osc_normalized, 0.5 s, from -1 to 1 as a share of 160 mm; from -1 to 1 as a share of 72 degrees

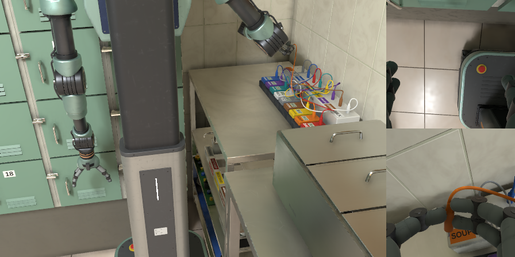R 397 -675 1069, 1 -89 -46, -95 13 -27, 4, tips 0 -13 129, 12 8 131, -12 8 131. L 217 263 608, 15 3 -99, 0 -100 -3, 126, tips 0 75 145, 12 -74 147, -12 -74 147. Base. Camera -1239 37 1641, 86 -13 -49, -17 -99 -3

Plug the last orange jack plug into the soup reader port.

[0.043, -0.293, -0.233, -0.287, 0.178, 0.231, 1.00, 0.000, 0.000, 0.000, 0.000, 0.000, 0.000, 0.000, 0.000, 0.000, 0.000, 0.000, 0.000, 0.000, 0.000, 0.000, -1.00, 0.000, 0.000, 0.000, 0.000, 0.000, 0.000, 0.000, 0.000, 0.000, 0.000, 0.000, 0.000]
